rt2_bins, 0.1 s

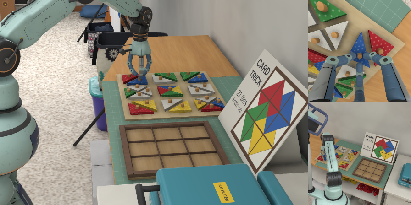R 492 409 49, 0 0 -100, 0 100 0, 22, tips 0 -19 147, 16 9 146, -17 9 146. Base. Camera 253 -1570 842, 14 90 -42, 99 -14 2

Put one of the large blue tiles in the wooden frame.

0 128 128 124 128 128 128 214 128 128 128 128 128 128 128 128 128 128 128 128
